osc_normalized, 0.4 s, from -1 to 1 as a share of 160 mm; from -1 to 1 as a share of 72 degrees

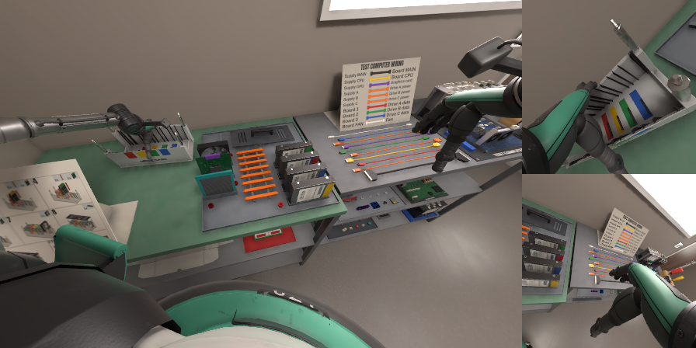R 441 -223 328, -1 1 -100, 100 1 -1, 96, tips 15 -12 123, 21 106 124, 4 106 125, -13 107 122, -28 104 102. L 490 608 93, -6 21 -98, -87 -48 -5, 96, tips 15 37 106, 20 -138 100, 4 -137 104, -13 -137 99, -31 -125 83. Base. Head 17 49. Camera 89 22 563, 61 19 -77, 28 -96 -1

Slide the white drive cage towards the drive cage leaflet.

[0.000, 0.000, 0.000, 0.000, 0.000, 0.000, -1.00, 0.000, 0.000, 0.000, 0.000, 0.000, 0.000, 0.000, 0.000, 0.000, 0.000, 0.000, 0.000, 0.000, 0.000, 0.000, -0.167, -0.092, -0.002, 0.000, 0.000, 0.000, -1.00, 0.000, 0.000, 0.000, 0.001, 0.051, 0.020, -0.001, 0.035, 0.013, 0.005, 0.035, 0.016, 0.000, 0.000, 0.000, 0.000, 0.000, 0.000, 0.000, 0.000]
